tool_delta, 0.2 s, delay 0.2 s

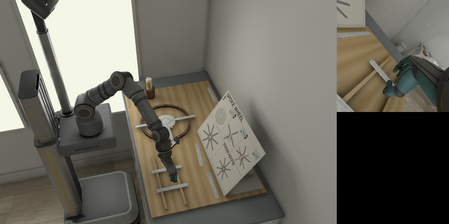R -4 1257 890, 0 100 1, 34 1 -94, 15, tips 14 19 90, 14 58 92, 5 36 62. Base. Camera 1330, -1 69 73, 100 2 0

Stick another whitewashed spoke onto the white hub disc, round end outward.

R512524528499500516501i500500500m500500500 B500500500
